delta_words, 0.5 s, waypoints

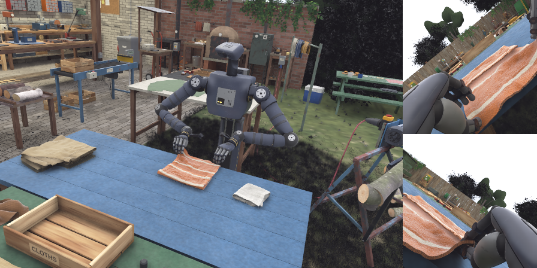R -55 776 1590, -12 65 -75, -10 -76 -64, 0, tips 16 35 123, 21 47 125, 5 44 124, -12 46 122, -28 49 109. L 161 792 1538, -32 84 -43, 51 54 67, 30, tips 15 -24 125, 21 -70 126, 4 -70 125, -12 -70 122, -28 -72 109. Base. Camera 1621, 3 38 93, 100 -9 0

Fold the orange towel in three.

R right 0t504535482i497477487m501491494r500500500l500500500 L right 3 down 17 away 7 tipaway 0 open 1t500500500m500500500r500500500l500499500 B500500500
